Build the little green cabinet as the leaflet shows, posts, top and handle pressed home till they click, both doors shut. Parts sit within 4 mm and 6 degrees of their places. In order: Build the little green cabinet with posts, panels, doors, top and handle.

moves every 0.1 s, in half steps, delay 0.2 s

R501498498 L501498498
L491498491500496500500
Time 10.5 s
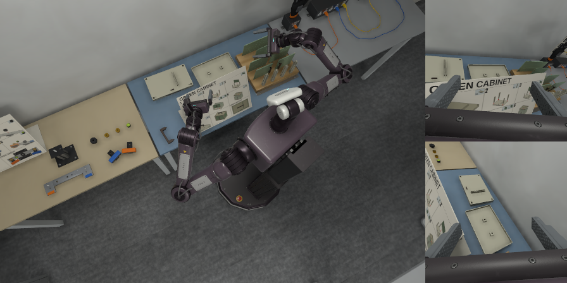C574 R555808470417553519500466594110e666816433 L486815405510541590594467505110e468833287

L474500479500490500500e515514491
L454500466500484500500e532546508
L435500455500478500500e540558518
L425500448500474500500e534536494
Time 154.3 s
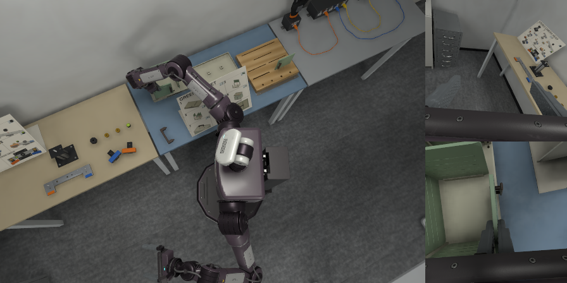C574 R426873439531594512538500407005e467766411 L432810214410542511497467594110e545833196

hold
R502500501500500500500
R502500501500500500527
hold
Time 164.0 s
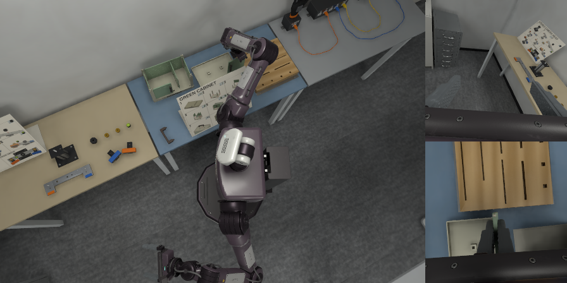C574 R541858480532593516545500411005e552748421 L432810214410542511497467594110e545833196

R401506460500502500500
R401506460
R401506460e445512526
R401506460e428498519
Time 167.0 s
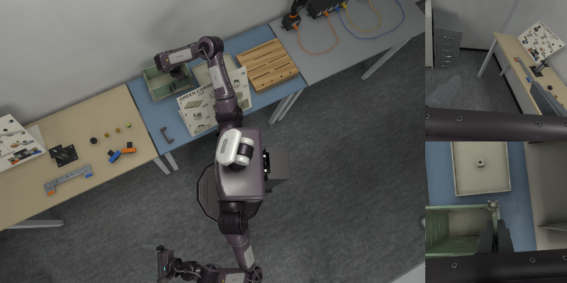C574 R464866455532593516544500410005e500756429 L432810214410542511497467594110e545833196

R502516499
R501514498
R501508498
hold
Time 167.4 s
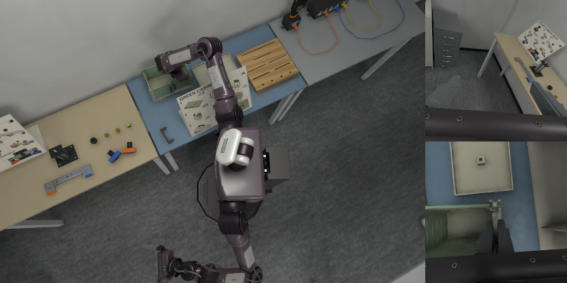C574 R464870455532593516544500410005e498758429 L432810214410542511497467594110e545833196

R502498499
hold
R502500499501502502500
R502512499501504502500
R501522502500508500500
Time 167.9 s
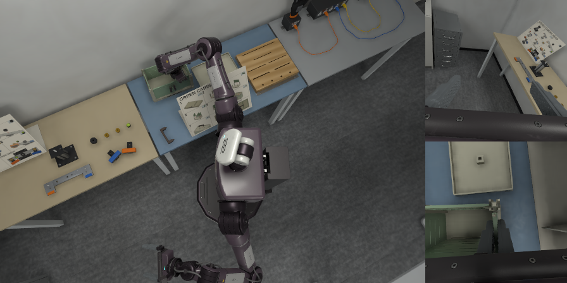C574 R464870455532593516544500410005e498758429 L432810214410542511497467594110e545833196

R501516502
R502504499
hold
hold
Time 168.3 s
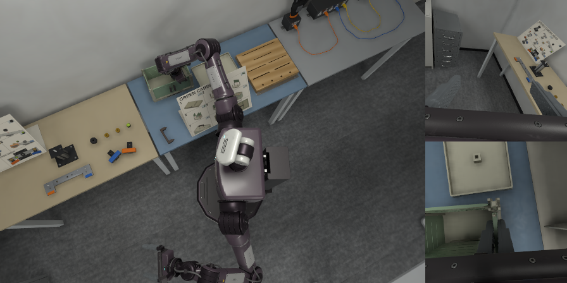C574 R464873456533593514540499408005e497761430 L432810214410542511497467594110e545833196

R502500499500500500527
hold
hold
hold
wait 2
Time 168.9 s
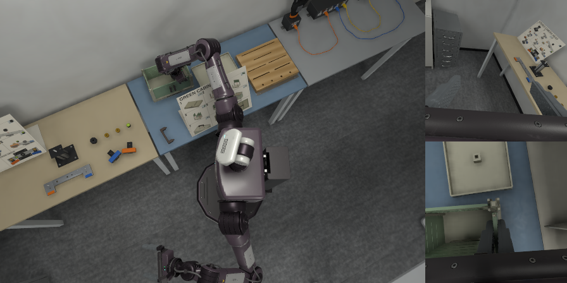C574 R464873456533594514540500408006e497761430 L432810214410542511497467594110e545833196

hold
hold
hold
hold
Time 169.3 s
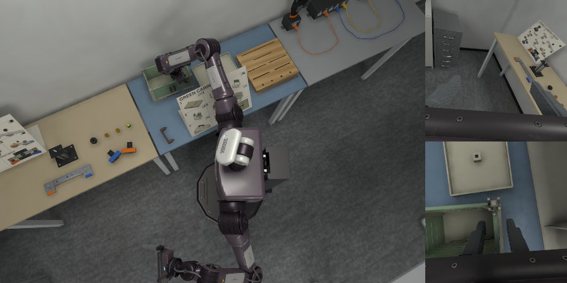C574 R464874456533593514540500408032e497761430 L432810214410542511497467594110e545833196

R502482499
R502462499
R499440498
R499430496e512460484
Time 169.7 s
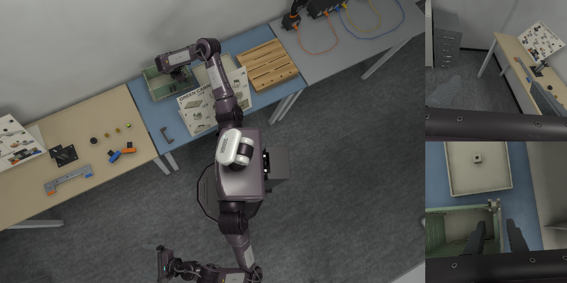C574 R464870456533593514540500408032e498759430 L432810214410542511497467594110e545833196

R496434495e502454477
R494446493e490458474
R492462494e490472480
R494476495e494486487
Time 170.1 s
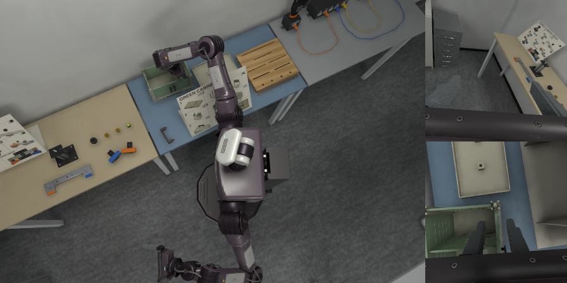C574 R463856455532594514540500408032e500750425 L432810214410542511497467594110e545833196

R498488499
hold
hold
hold
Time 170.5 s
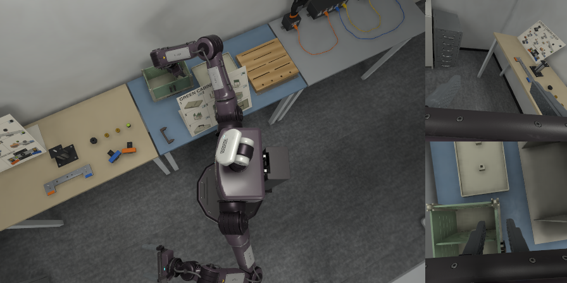C574 R462853455533593514540500408032e499748424 L432810214410542511497467594110e545833196

R509498504500492500506
R517496510500482500500
R523496516501474502500
R529496521501466502500
R533496522500464500500
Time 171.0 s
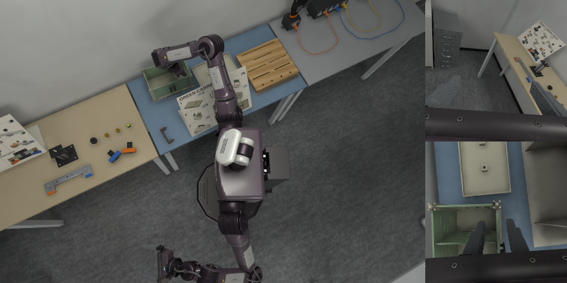C574 R464853456531593517548500412038e503746424 L432810214410542511497467594110e545833196

R531496522500464500500
R529496521500462500500
R531496520500462500500
R531498520500464500500e528478488
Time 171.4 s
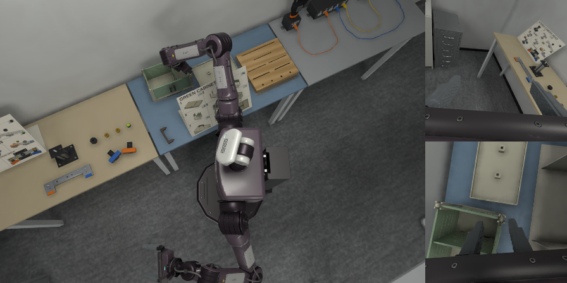C574 R471852462524594526573500432038e510742423 L432810214410542511497467594110e545833196

R531500522500464500500
R531506522500462500500
R531514520500462500500
R531522520500464500500
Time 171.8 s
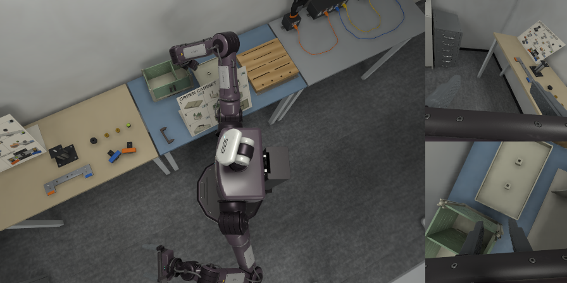C574 R476853466517594531587500451038e517738421 L432810214410542511497467594110e545833196

R529528521500464500500
R529536521501464502500
R531544520501464502500
R530550518500462500500
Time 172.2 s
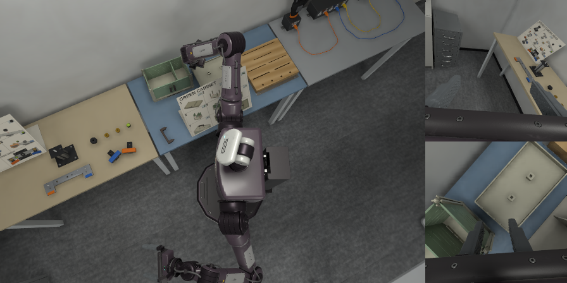C574 R483860472507594534598500481038e521738421 L432810214410542511497467594110e545833196

R530552518500462500500
R530556518500464500500
R529556521500464500500
R530556518500464500500
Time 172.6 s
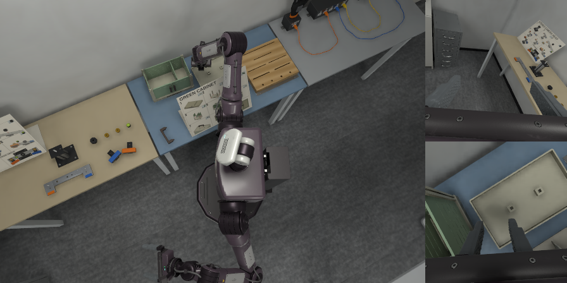C574 R489870475498594535600499506038e522743425 L432810214410542511497467594110e545833196

R530552518501464502500
R527546515499468502500
R522538512500474500500
R515528508500482500500
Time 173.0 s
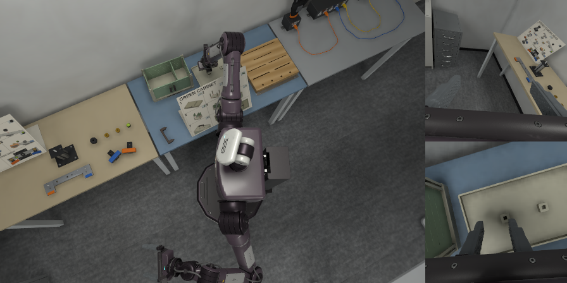C574 R495882480489594533594500533038e522750429 L432810214410542511497467594110e545833196

R509516504500488500500
R506506500
hold
R504498499501500502500
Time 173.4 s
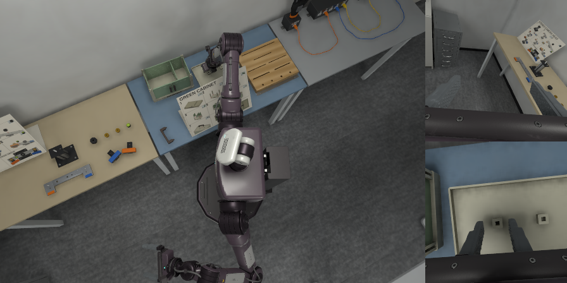C574 R498888482485594530589500545038e521754431 L432810214410542511497467594110e544833196

hold
R501498498
R499502498
R502516499
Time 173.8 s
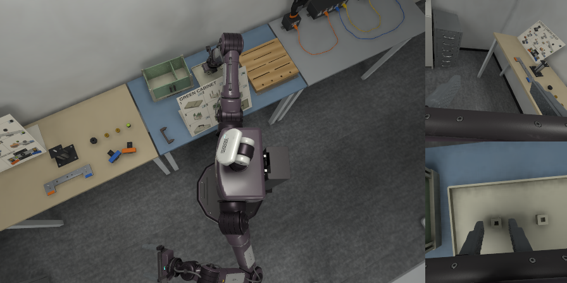C574 R498888482484594531589500545038e521754431 L432810214410542511497467594110e545833196

R502532499
R502538499
R501534498
R501528498
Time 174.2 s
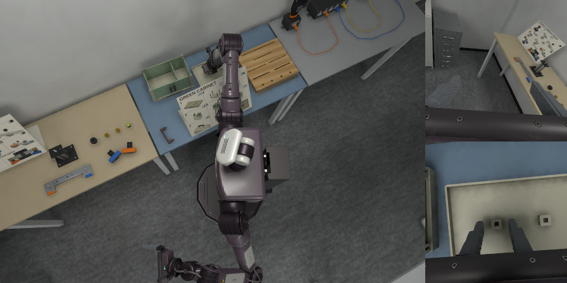C574 R498893482484594530589500545038e521759434 L432810214410542511497467594110e545833196

R502522499
R501512498
hold
hold
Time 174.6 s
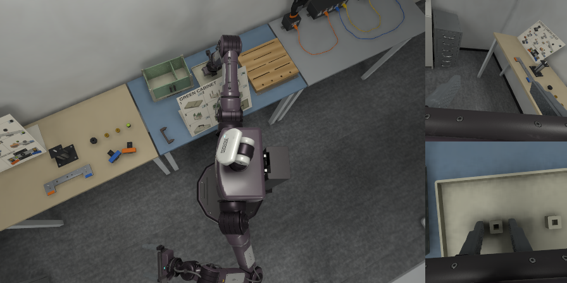C574 R498899482484594531589500545038e521763435 L432810214410542511497467594110e545833196

hold
R502498499
R502498499500500500462
hold
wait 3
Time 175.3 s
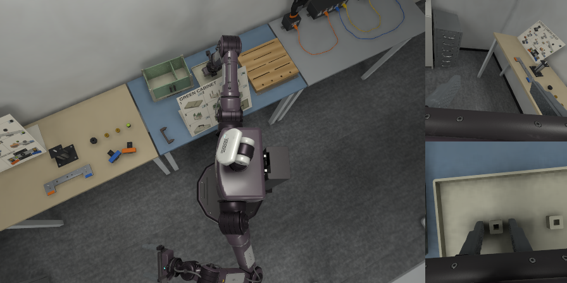C574 R498899482485594531589500545038e521763435 L432810214410542511497467594110e545833196

hold
hold
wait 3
R502476499
R502450499
